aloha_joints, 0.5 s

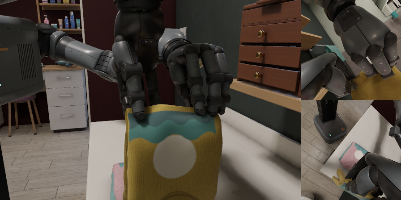R joints 63 74 -39 104 97 -104 -65, 552 -326 217, 22 -52 -83, -24 79 -56, 2, tips 14 36 124, 24 53 125, 6 55 125, -13 48 121. L joints 71 7 -50 71 59 -28 5, 640 -294 218, 22 -60 -77, -36 68 -64, 0, tips 17 -37 123, 24 -53 126, 6 -53 127, -13 -47 121. Torso joints 544. Base. Camera 619 -633 310, -15 96 -24, 99 15 -1
[1.234, 0.121, -0.877, 1.232, 1.038, -0.488, 0.087, 0.00, 0.017, -0.037, 0.123, 0.024, -0.053, 0.126, 0.006, -0.053, 0.127, -0.013, -0.047, 0.121, 1.096, 1.296, -0.685, 1.809, 1.689, -1.823, -1.131, 0.02, 0.014, 0.036, 0.124, 0.024, 0.053, 0.125, 0.006, 0.055, 0.125, -0.013, 0.048, 0.121, 0.544, 0.000, 0.000, 0.000]

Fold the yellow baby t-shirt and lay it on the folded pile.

[1.262, 0.056, -0.894, 1.109, 1.090, -0.425, 0.015, 0.00, 0.023, -0.076, 0.101, 0.022, -0.023, 0.111, 0.006, -0.037, 0.117, -0.013, -0.047, 0.121, 1.060, 1.306, -0.695, 1.783, 1.653, -1.791, -1.182, 0.00, 0.023, 0.080, 0.100, 0.022, 0.028, 0.112, 0.006, 0.042, 0.118, -0.012, 0.042, 0.118, 0.544, 0.000, 0.000, 0.000]
